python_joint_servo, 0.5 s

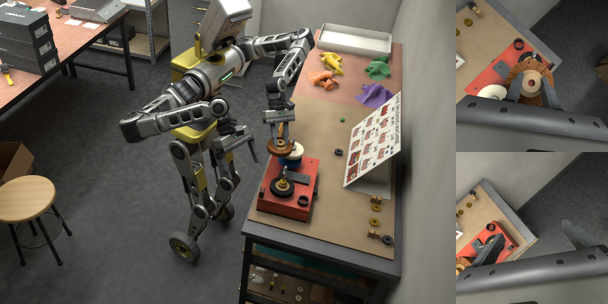R joints 145 80 -119 115 -97 86 47, 441 -399 353, 55 -15 -82, -25 -97 0, 110. L joints 116 6 -103 98 -94 54 55, 444 -129 273, 42 -39 -82, -69 -73 0, 33. Torso joints 468. Base. Camera 876 -1186 1232, -39 63 -67, 83 56 3
right.servo_j([2.529, 1.396, -2.069, 2.010, -1.695, 1.503, 0.824])
right.gripper.move(0.110)
left.servo_j([2.021, 0.107, -1.794, 1.709, -1.642, 0.947, 0.958])
left.gripper.move(0.033)
torso.move(0.468)
base.move(0.000, 0.000, 0.000)

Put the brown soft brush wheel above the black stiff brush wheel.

left.servo_j([1.962, -0.006, -1.782, 1.477, -1.596, 0.952, 0.823])
left.gripper.move(0.000)
